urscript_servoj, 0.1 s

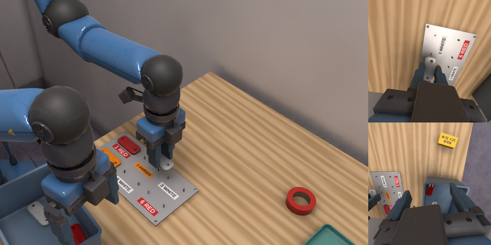R joints -9 33 81 0 -110 9, 624 -132 149, 7 1 -100, 0 -100 -1, 94. L joints -12 29 72 0 -101 1, 593 109 58, 0 0 -100, -18 -98 0, 27. Torso joints 694. Camera 945 -380 743, -38 62 -69, 83 56 5
servoj([-0.1531, 0.5808, 1.4119, -0.0009, -1.9218, 0.1539]) # right
rq_move(0) # right
servoj([-0.2044, 0.5001, 1.2615, 0.0011, -1.7644, 0.0229]) # left
rq_move(182) # left
set_torso([0.694])

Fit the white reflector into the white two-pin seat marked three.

servoj([-0.1534, 0.5801, 1.4139, -0.0009, -1.9229, 0.1542]) # right
servoj([-0.2022, 0.6102, 1.0663, 0.0010, -1.6772, 0.0205]) # left
rq_move(208) # left
